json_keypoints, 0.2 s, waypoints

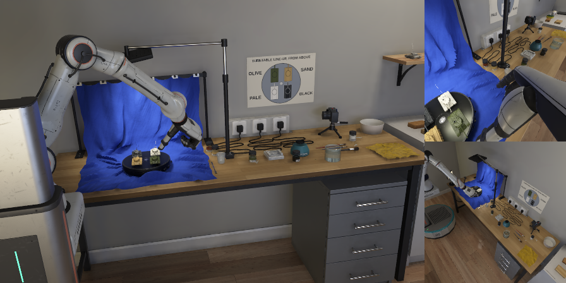R 489 -486 141, 41 36 -84, 41 -89 -19, 97, tips 21 -15 175, 22 144 178, 9 62 105, -14 57 94, -30 55 85. Base. Camera -1154 -342 757, 92 -17 -35, -19 -98 -4
{"arm": {"points": [440.4, -529.7, 241.6, 465.3, -433.9, 152.1, 513.0, -538.1, 129.9], "thumb": [21.0, -15.5, 174.9], "index": [21.9, 143.5, 177.8], "middle": [9.1, 61.6, 105.3], "ring": [-13.8, 56.7, 93.6], "little": [-30.3, 55.4, 84.5]}, "base": [0.0, 0.0, 0.000]}

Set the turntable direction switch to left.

{"done": true}
